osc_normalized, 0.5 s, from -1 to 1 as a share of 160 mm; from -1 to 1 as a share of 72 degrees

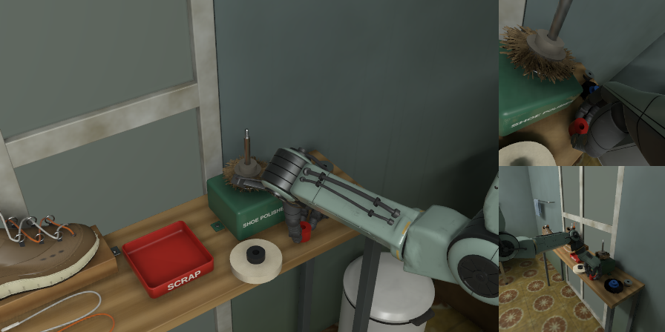R 519 -32 25, 0 0 -100, 45 -89 0, 27, tips 19 33 148, 31 79 150, 8 79 150, -14 52 67. Camera -111 525 827, 65 -45 -61, -58 -82 -2

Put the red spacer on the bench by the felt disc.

[0.000, 0.000, 0.000, 0.000, 0.000, 0.000, 0.47, -0.001, -0.098, 0.024, 0.009, 0.054, 0.013, 0.001, 0.060, 0.018, 0.000, 0.000, 0.000]
